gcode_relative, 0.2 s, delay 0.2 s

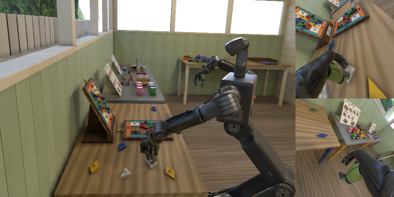R 347 -407 226, 1 1 -100, 93 -36 0, 31, tips 15 24 124, 24 70 125, 6 70 125, -10 40 66, -22 39 59. L 319 494 34, -1 -1 -100, -78 63 0, 21, tips 15 -29 124, 23 -65 125, 6 -64 126, -10 -40 66, -21 -39 59. Base. Camera -149 1552 666, 41 -87 -27, -90 -44 3

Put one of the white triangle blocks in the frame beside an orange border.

T1 G91 G1 X0.0 Y0.0 Z0.0 A0.0 B0.0 C0.0 S31.3
T2 G91 G1 X0.0 Y0.0 Z0.0 A0.0 B0.0 C0.0 S4.9
T2 M100 (thumb) 0.1 -3.4 0.2
T2 M100 (index) 0.0 3.6 0.0
T2 M100 (middle) 0.0 3.6 0.0
